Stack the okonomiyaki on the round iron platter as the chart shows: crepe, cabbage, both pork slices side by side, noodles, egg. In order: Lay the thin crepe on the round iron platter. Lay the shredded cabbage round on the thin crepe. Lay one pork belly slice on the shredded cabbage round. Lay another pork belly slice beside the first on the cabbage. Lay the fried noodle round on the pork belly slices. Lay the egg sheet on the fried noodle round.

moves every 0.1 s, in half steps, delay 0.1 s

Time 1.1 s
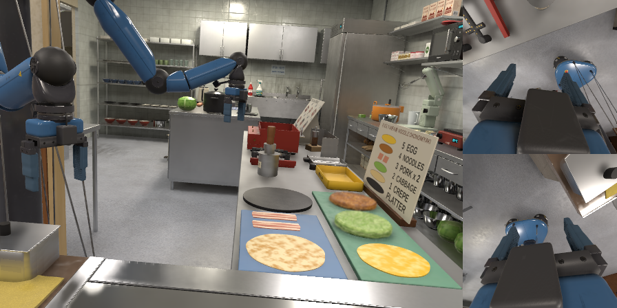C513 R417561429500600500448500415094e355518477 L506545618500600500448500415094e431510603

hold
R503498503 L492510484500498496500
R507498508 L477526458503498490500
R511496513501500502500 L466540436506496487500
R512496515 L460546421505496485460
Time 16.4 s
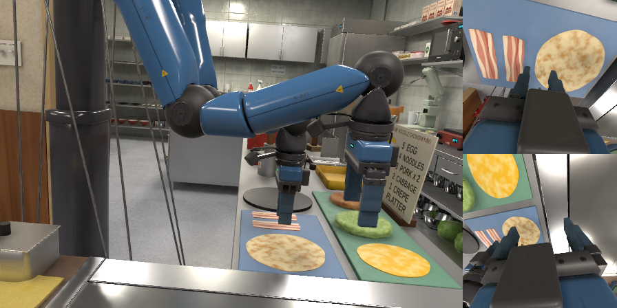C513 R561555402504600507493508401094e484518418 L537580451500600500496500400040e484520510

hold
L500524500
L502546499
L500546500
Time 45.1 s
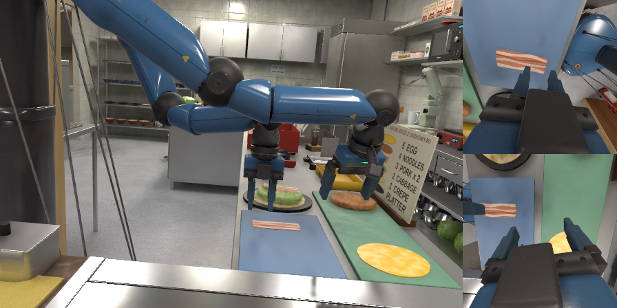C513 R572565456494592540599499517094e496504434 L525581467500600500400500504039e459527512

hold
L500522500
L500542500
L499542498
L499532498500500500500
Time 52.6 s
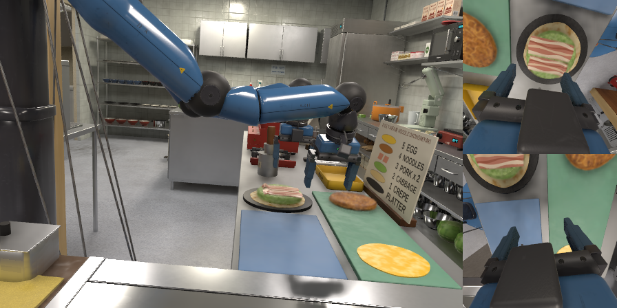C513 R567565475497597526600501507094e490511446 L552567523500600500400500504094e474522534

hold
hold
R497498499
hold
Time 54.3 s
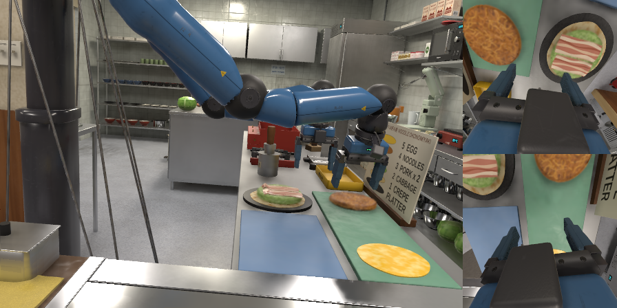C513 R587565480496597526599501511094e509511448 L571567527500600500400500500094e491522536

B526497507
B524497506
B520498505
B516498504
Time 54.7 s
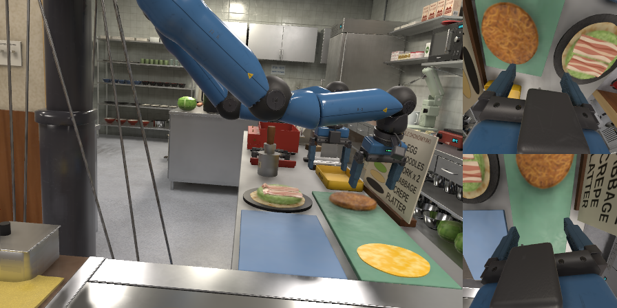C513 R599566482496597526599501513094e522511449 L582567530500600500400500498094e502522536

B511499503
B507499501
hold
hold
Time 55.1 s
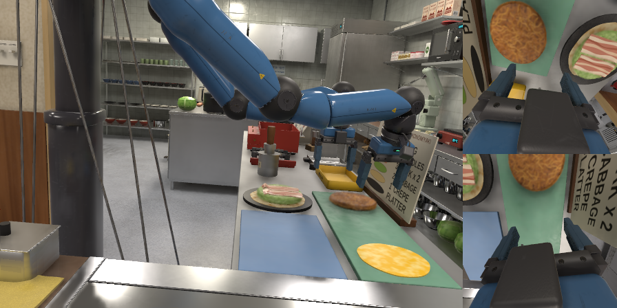C513 R603566484496597526599501513094e527511450 L586567531500600500400500498094e507522537

hold
hold
hold
hold
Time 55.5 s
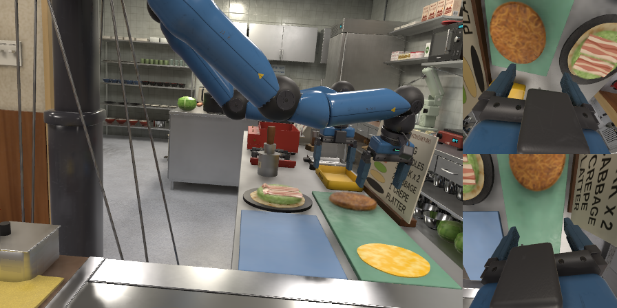C513 R603565484496597526599501513094e527511450 L585567531500600500400500498094e507522537

R500504500 L500504500
R500516500e500516500 L500516500e500516500
R498530501e500534500 L498530501e500534500
R498538501e500544500 L500538500e500542500
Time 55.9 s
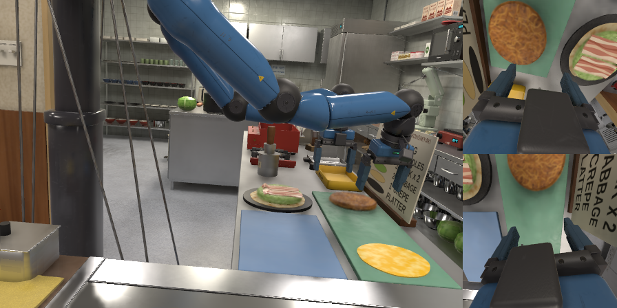C513 R603568484496597526599501513094e528512450 L585570531500600500400500498094e507523537

R500534500e500536500 L502534499e500536500
R502522499e500522500 L500520500e500522500
hold
hold
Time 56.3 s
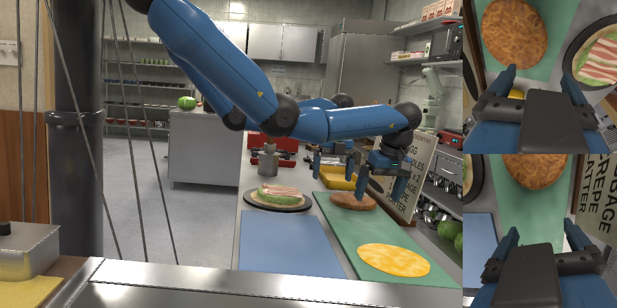C513 R603574484496597526599501513094e527520450 L586576531500600500400500498094e507531537

hold
hold
hold
R497494529494506500500 L527490513
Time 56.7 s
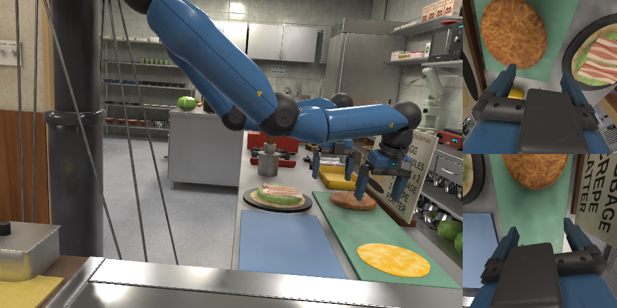C513 R603574484496597526599501513094e528520450 L585575531500600500400500498094e507531537

R494488561487512499500 L552480529500502500500
R495496579481514497500 L567488538
R495512579481514497500 L565510539
R497528557486510497500 L544530525501502497500
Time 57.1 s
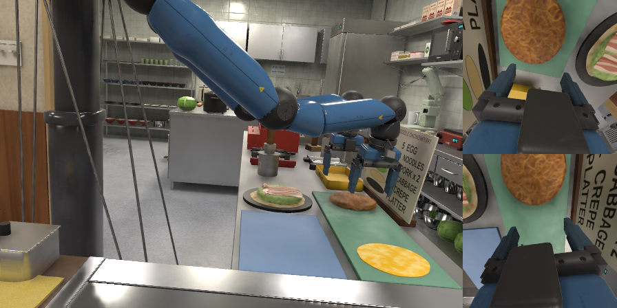C513 R602574497499599516600500505094e528517458 L597574537499600500400499499094e516522539

R497538529493506498500 L523540510
R497526508499502498500 L509528501
hold
hold
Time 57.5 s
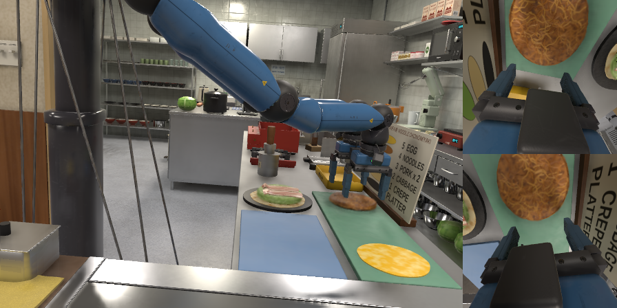C513 R602580502501599511600499501094e528513464 L602580539500600500400500500094e521515540

L498500501499500498500
hold
hold
R500500500
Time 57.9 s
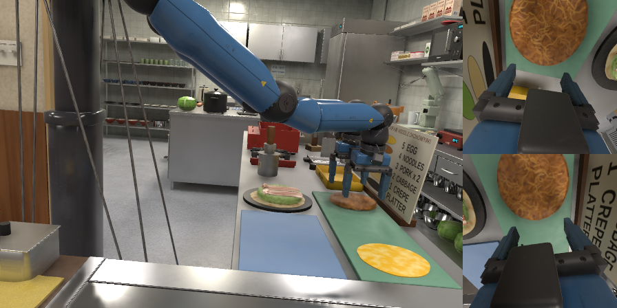C513 R601579502501599511600499501094e528513464 L601580540501600500400501500094e521516540

hold
L501498497
hold
hold
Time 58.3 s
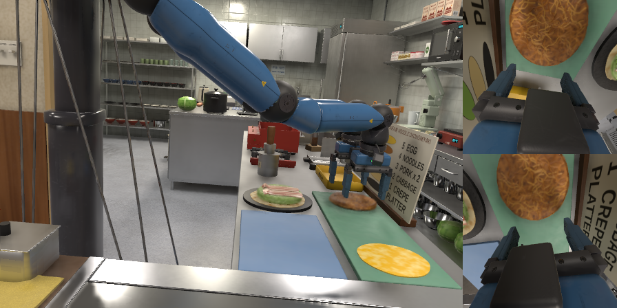C513 R601580502501599511600499501094e528513464 L602580539501600500400501500094e521516540

L500500500
R500500500
hold
R501512502 L499510498
R501532504 L499532496
R500542504 L499542496
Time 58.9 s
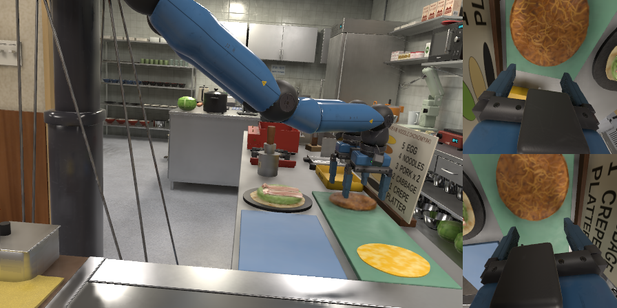C513 R602581503501599511600499501094e529513464 L602581539501600500400501500094e521516540

R500538504 L501538497
R500526504 L501526497
R501516502 L499516498
R500510500 L499510498
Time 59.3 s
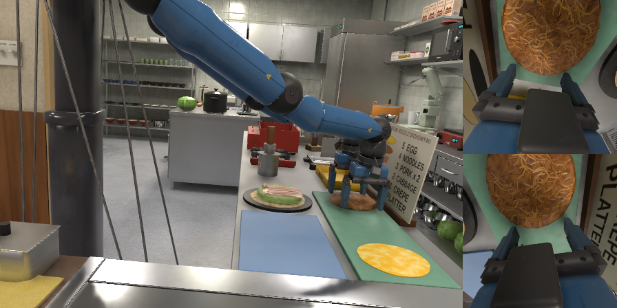C513 R602589504500599511600499501094e531508466 L602589538501600500400501500094e523513540

hold
hold
hold
R498500501500500500470 L498500501500498500470
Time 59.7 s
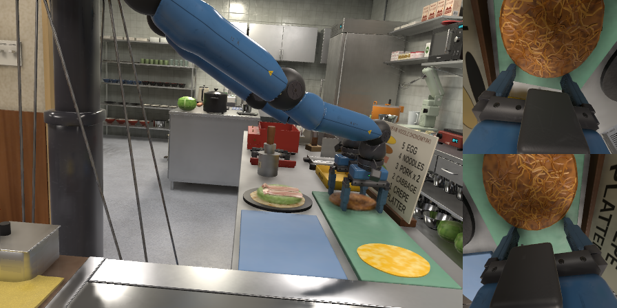C513 R602590504501599511600499501094e532506466 L602591538501600500400501500094e523513540

hold
L498498501500500500500
R499498498 L500498500
hold
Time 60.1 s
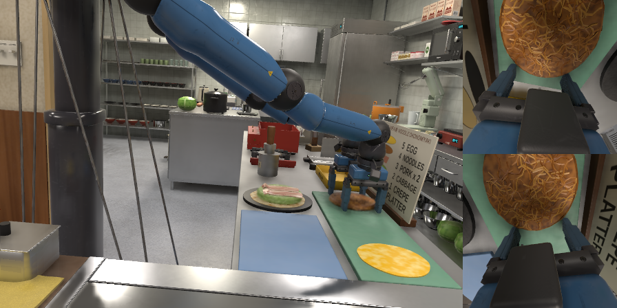C513 R602590504501599511600499501082e532506466 L602590538501600500400501499086e523513540

hold
R500498504500500500500
hold
R500498506 L500500494
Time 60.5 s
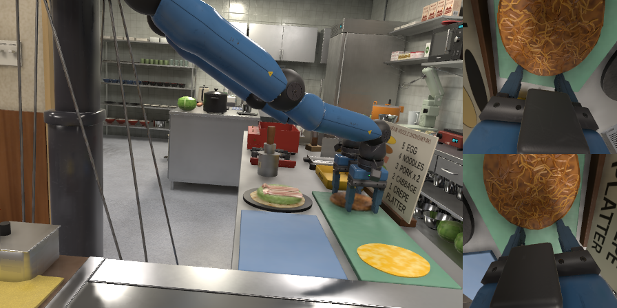C513 R602590503500599510600499501066e532506466 L602591539501600500400501499066e523513540

R499498509 L498500490
R500492511 L500494489
R500482511 L498484490
R500468511 L499468492
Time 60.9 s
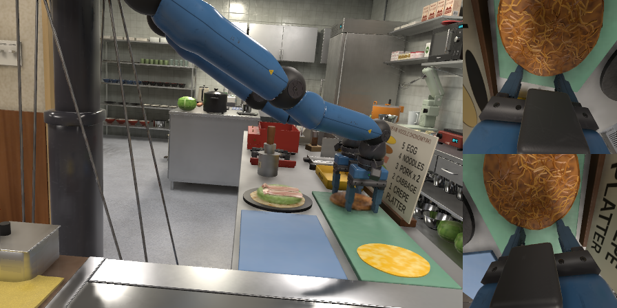C513 R602590503500600510600500501066e532505466 L602590539501600501400501499066e523513540

R499452509 L499454492
R491440506503500501500 L491442488499500503500
R474434500500500500500 L476434482
R459446495496500501500 L461446477496502501500
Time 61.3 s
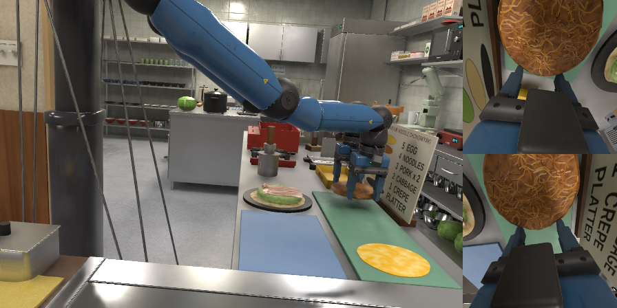C513 R601579503500600509600500501066e529512465 L601579538500600501400500498066e521516540

R449470490496500501500 L448472473
R457488494497500499500 L456490476
R477496501 L476498484
hold
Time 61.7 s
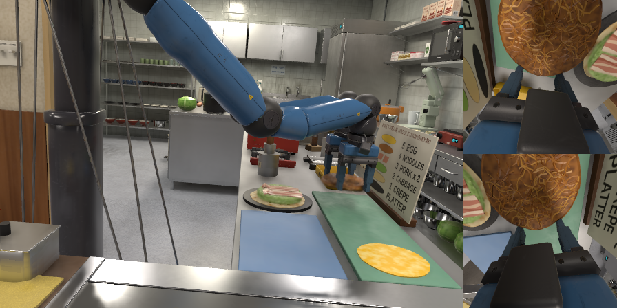C513 R592574500501600505600499500066e520523463 L592574535500600501400500499066e513525538

hold
hold
hold
B492501501
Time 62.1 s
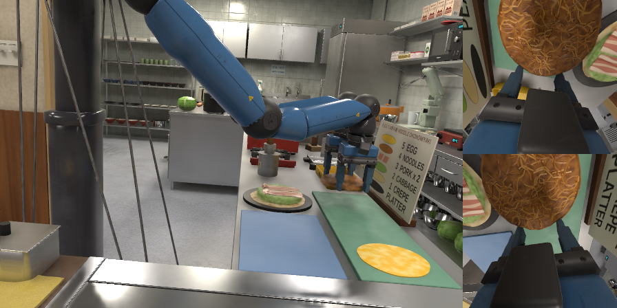C513 R592574500500600505600500500066e520523462 L592574535500600501400500499066e512526538

L499496492 B478504504
L494494491497500499500 B463506507
B453508509
B448509510
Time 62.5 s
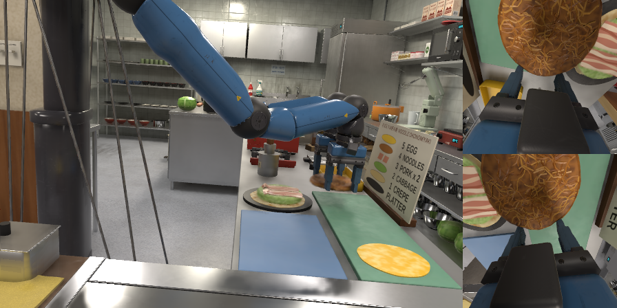C513 R581575502499600505600501502066e511523464 L581575538499600501400499497066e503526540

R493490509502500499500 B449508510
B456507508
B469505506
B485503503
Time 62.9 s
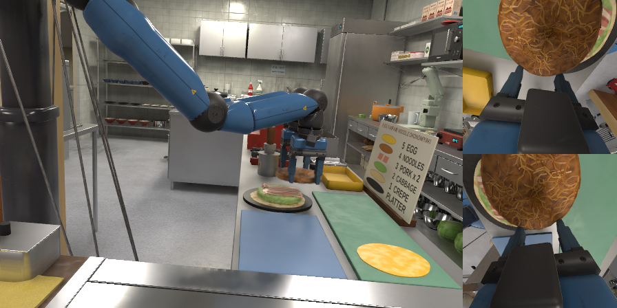C513 R556573508500600504600500505066e487523468 L554573543500600501400500494066e476526543

hold
L510504492
hold
hold
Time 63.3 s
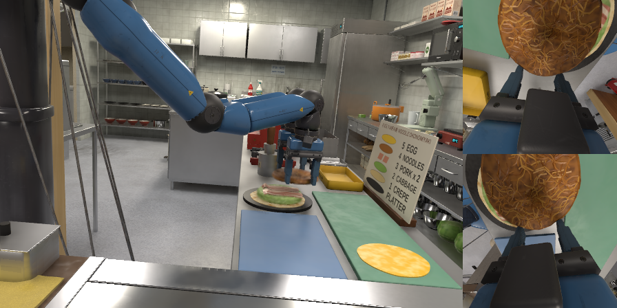C513 R557575508499600504600501505066e486523468 L555575544499600501400500494066e475526543

hold
hold
hold
hold
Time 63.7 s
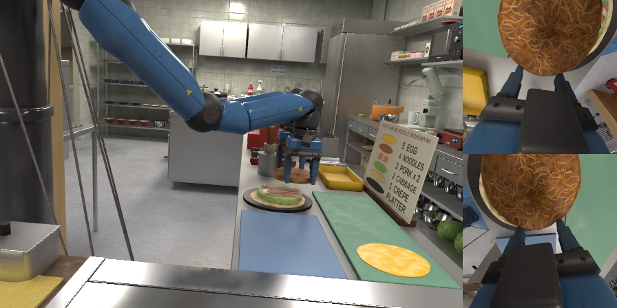C513 R556574508500600504600500505066e486523468 L554574544500600501400500494066e475526543

hold
hold
hold
R471492497499498498500 L471490481
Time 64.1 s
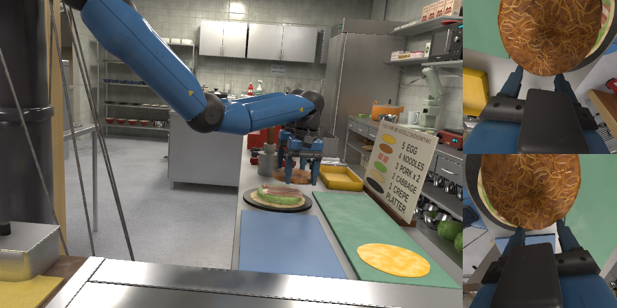C513 R556574508499600504600501505066e486523468 L555574544500600501400500494066e475526543

R447492486496498500500 L448492471
R450512488496498500500 L448514473
R467534494496500500500 L465534482
R484540498 L485540489498500501500
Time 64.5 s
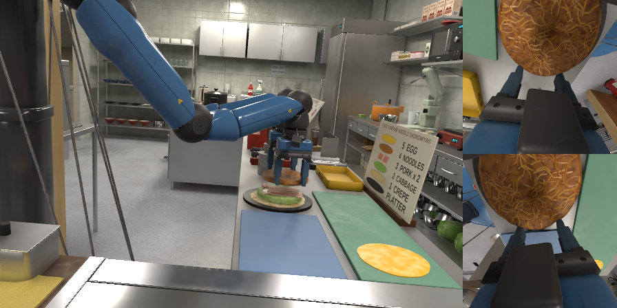C513 R548576505500600500600500506066e480529466 L546576540500600501400500494066e468532542

R496534501 L498536494
R501524504 L500526496
R500514504502500499528 L499516496497500499528
R499504503
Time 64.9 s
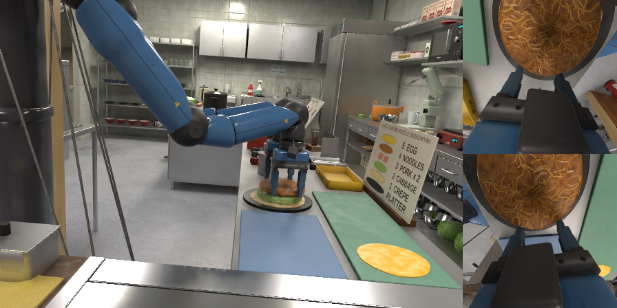C513 R547583504499600499600501506066e478531465 L545583540500600501400500494066e466534542

hold
hold
hold
R501500502
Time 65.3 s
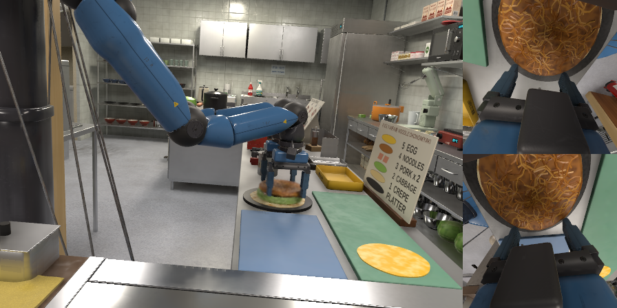C513 R546583505500600499600500506094e477532465 L545583540500600500400500494092e465534542

hold
hold
hold
hold
L498500501
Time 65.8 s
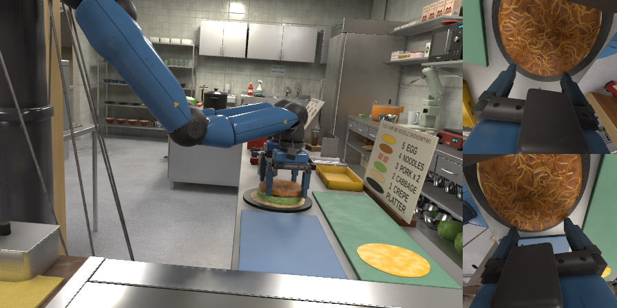C513 R546583505500600500600500506094e477531465 L545583539500600500400500494094e465534542

hold
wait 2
R499484498 L499484503
R500468496 L501466504
R507450486 L508446503
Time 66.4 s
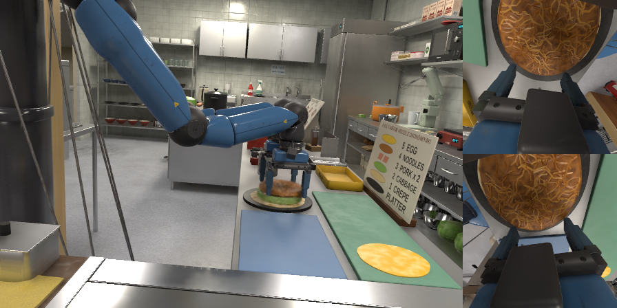C513 R546582505500600500600500506094e477532465 L544582540500600500400500494094e465534542

R519440471502500499460 L515432505
R534446450502500499460 L527430504500500496500
R546458430502500499460 L538436502500500494500
R552466419 L539448500500500496500
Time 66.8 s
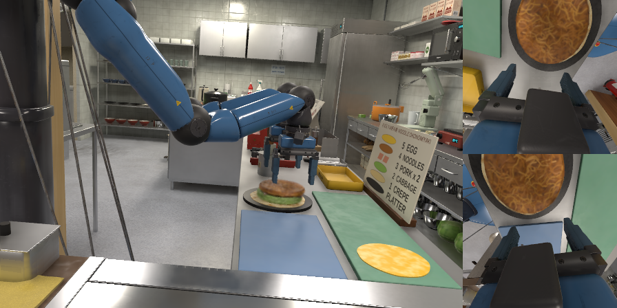C513 R551571498501600501600499506094e480530463 L548569541502600500400502494094e470531542

R553470417500500500460 L534458499500500496500
R550478414500500500465 L528470500499500496500
R547486412 L520480501499500496500
R541496408 L512492502
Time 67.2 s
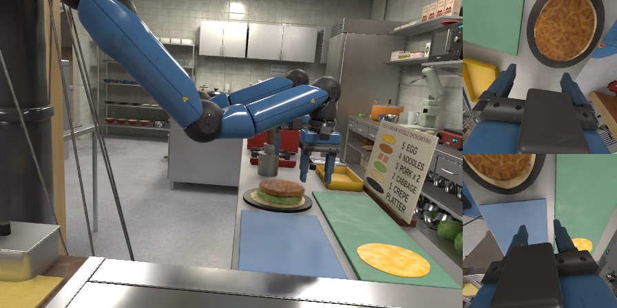C513 R562564480501600502600499506054e488526456 L555559541505600499400505494094e476525542

R536504406 L504500500
R533514405498500501500 L500506500
R531522406 L497508499
R530530408 L496506500
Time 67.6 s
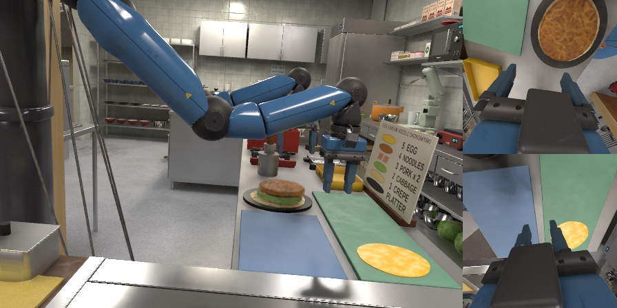C513 R570565459500600501600500506041e493523447 L557559541506600499400506494094e477524543

R527536410498500501500
R526540414 L500496500
R525542421 L504492500
R519540441 L504492500
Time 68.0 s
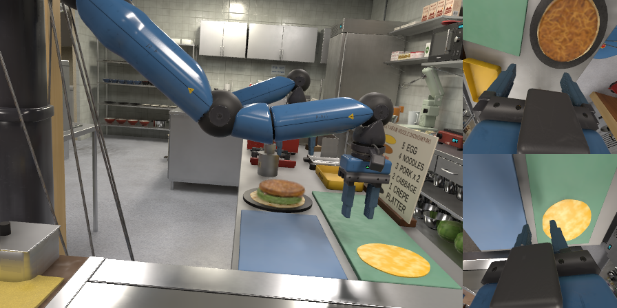C513 R577573440499600501600501506041e497519438 L557560541506600499400506494094e477524543

R513536463 L504494500
R508520482
hold
L498498501
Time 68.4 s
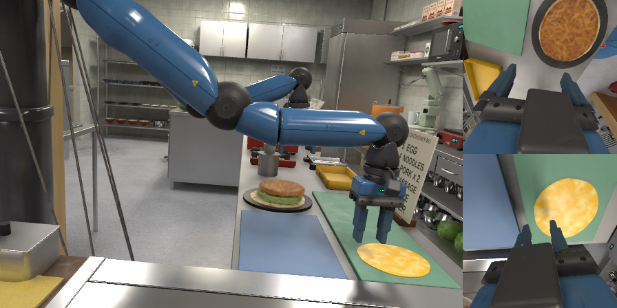C513 R580581430499600501600501506041e501515433 L558558541506600499400506494094e478523543

hold
hold
hold
R500522500
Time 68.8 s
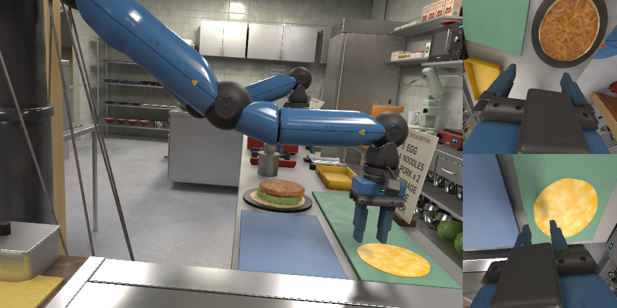C513 R580581430500600500600500506041e500515433 L558558541506600499400506494094e478523543

R501544502
R501542502
R500530500499500498500
R500522500
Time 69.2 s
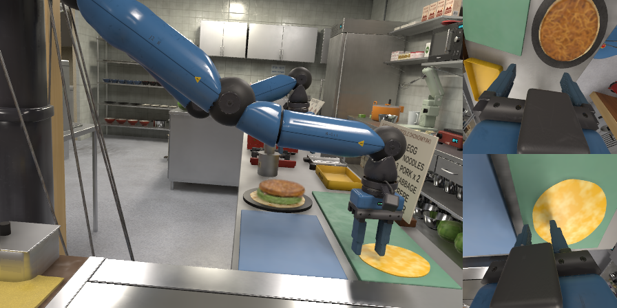C513 R580588430499600500600501506041e502513433 L558558541506600499400506494094e478523543

R500516500
hold
hold
hold
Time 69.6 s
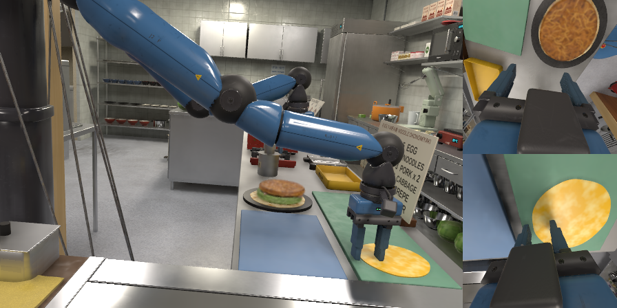C513 R580591430501600500600499506040e503512434 L557558541506600499400506494094e478523543

R498504501501500502460
hold
hold
hold
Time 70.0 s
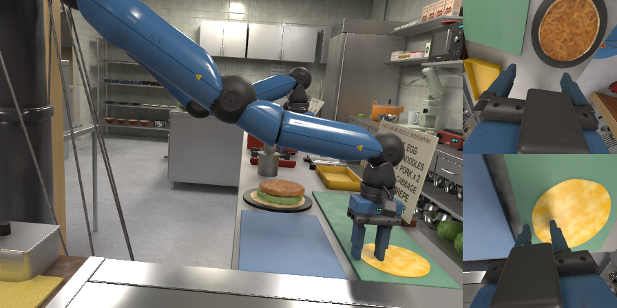C513 R580591430500600500600500506038e503512433 L557558541506600499400506494094e478523543

hold
hold
hold
hold
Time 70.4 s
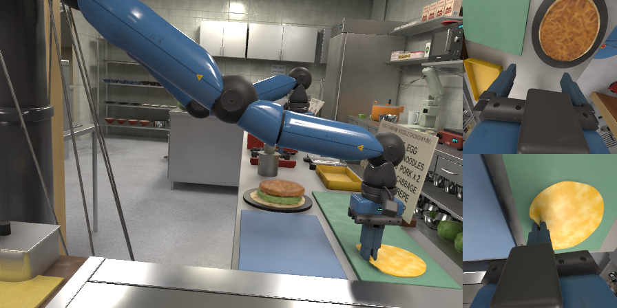C513 R581591430501600500600499506004e503512434 L558558541506600499400506494094e478523543

R496502500
R499492498
R504474499498500501500
R511446500
R514424503
